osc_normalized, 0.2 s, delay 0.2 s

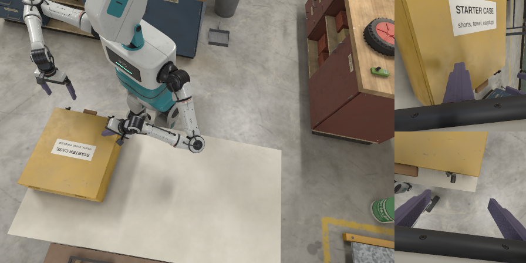R 385 -260 191, 10 5 -99, 47 -88 0, 121. L 400 58 171, 33 -62 -71, 33 -62 71, 0. Base. Camera 586 634 1330, -39 -17 -90, -60 79 11

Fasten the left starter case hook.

[0.000, 0.000, 0.000, 0.000, 0.000, 0.000, -1.00, 0.000, -0.006, 0.001, 0.000, 0.000, 0.000, 1.00, 0.000, 0.000, 0.000]
